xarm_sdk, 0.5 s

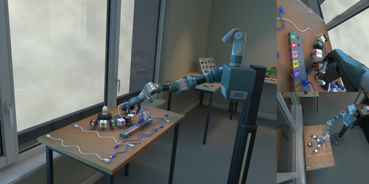R 710 47 117, 9 -29 -95, 95 31 0, 20, tips 15 22 124, 15 72 126, 6 43 74, -10 41 66, -22 39 60. Base. Camera 513 1655 714, 10 -96 -26, -99 -12 7
arm.set_servo_cartesian([710.4, 47.1, 116.9, -179.9, 17.9, 108.0])
arm.set_gripper_position(178)
arm.move_thumb(14.7, 22.3, 124.1)
arm.move_index(15.1, 71.6, 125.6)
arm.move_middle(6.0, 43.3, 74.2)
arm.move_ring(-9.6, 40.6, 65.7)
arm.move_little(-21.5, 39.1, 59.7)
base.move(0.0, 0.0, 0.0)

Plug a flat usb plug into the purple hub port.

arm.set_servo_cartesian([701.8, 38.2, 85.5, -179.8, 23.7, 133.7])
arm.set_gripper_position(176)
arm.move_thumb(15.4, 21.8, 124.1)
arm.move_index(15.6, 71.1, 125.4)
arm.move_middle(5.9, 43.4, 74.4)
arm.move_ring(-9.6, 40.6, 65.8)
arm.move_little(-21.5, 39.4, 59.3)
